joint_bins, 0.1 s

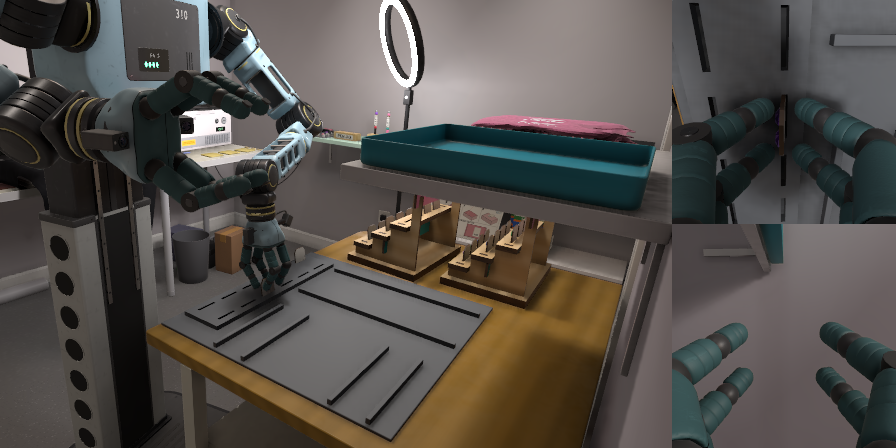R joints 54 96 -80 119 -64 -30 147, 552 -390 403, 99 14 -1, 1 0 100, 48, tips 18 -32 131, 19 32 131, -19 32 131, -19 -32 131. L joints 37 27 -89 104 -148 79 72, 316 36 43, 12 -2 -99, 98 -18 12, 13, tips 19 15 131, 19 -14 131, -19 -14 131, -19 14 131. Torso joints 806. Base. Camera 785 -735 470, -36 88 -31, 92 40 5

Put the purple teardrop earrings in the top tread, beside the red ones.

128 128 128 128 128 128 128 110 128 128 128 128 128 128 128 128 128 128 128 128 128 128 128 128 128 128 128 30 128 128 128 128 128 128 128 128 128 128 128 128 128 128 128 128
